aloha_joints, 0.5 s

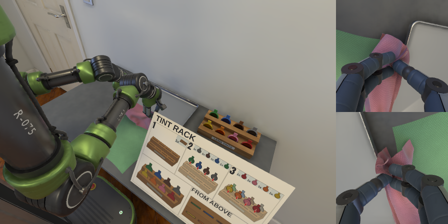R joints -17 -11 106 -22 -56 -147, 466 -142 92, 9 0 -100, -98 17 -8, 0, tips 0 -8 146, 12 4 146, -12 3 147. L joints -34 -4 100 -31 -61 -134, 465 31 91, 9 0 -100, 99 10 9, 0, tips 0 9 146, 12 -4 147, -12 -3 147. Torso joints 748. Base. Camera 50 -463 661, 60 35 -72, 56 -82 7
[-0.589, -0.072, 1.738, -0.534, -1.072, -2.332, 0.00, 0.000, 0.009, 0.146, 0.012, -0.004, 0.147, -0.012, -0.003, 0.147, -0.299, -0.189, 1.854, -0.389, -0.972, -2.560, 0.00, 0.000, -0.008, 0.146, 0.012, 0.004, 0.146, -0.012, 0.003, 0.147, 0.748, 0.000, 0.000, 0.000]

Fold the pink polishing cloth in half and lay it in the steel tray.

[-0.451, 0.203, 1.324, -0.464, -0.920, -2.418, 0.00, 0.000, -0.001, 0.141, 0.012, 0.004, 0.144, -0.012, 0.004, 0.144, -0.217, 0.108, 1.448, -0.329, -0.881, -2.626, 0.00, 0.000, 0.001, 0.141, 0.012, -0.003, 0.143, -0.012, -0.005, 0.143, 0.748, 0.000, 0.000, 0.000]
